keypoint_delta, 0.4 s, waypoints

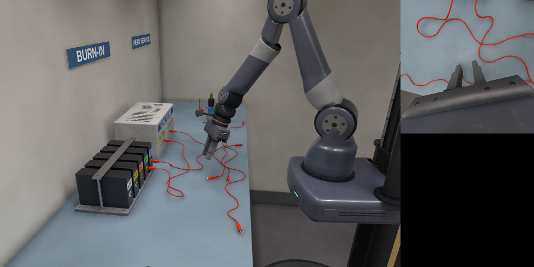R 27 471 987, -35 93 -12, -35 -1 94, 25. Camera 557, 0 37 93, 100 -1 0

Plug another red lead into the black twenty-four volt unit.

R520522473504500497500500495
